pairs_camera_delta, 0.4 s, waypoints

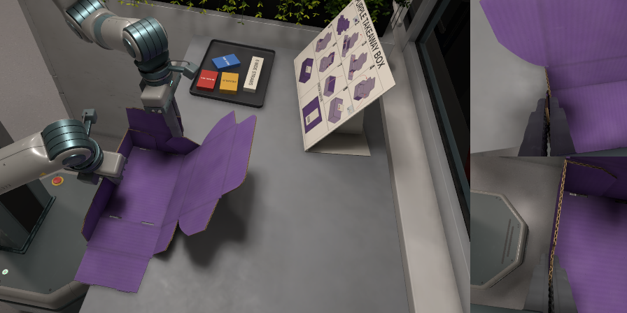R -302 56 875, 0 31 95, 98 17 -6, 2. L -146 -66 881, 11 63 77, -16 77 -61, 5. Base. Camera 1565, 7 -61 -79

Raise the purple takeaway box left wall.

R: position x=+1 y=-1 z=+0 rotation rx=+0.4 ry=-0.5 rz=+0.2 grip=-2 | L: position x=-48 y=+8 z=+22 rotation rx=-0.2 ry=+0.5 rz=-0.2 grip=+2 | base forward=+0 left=+0 turn_left=+0.0
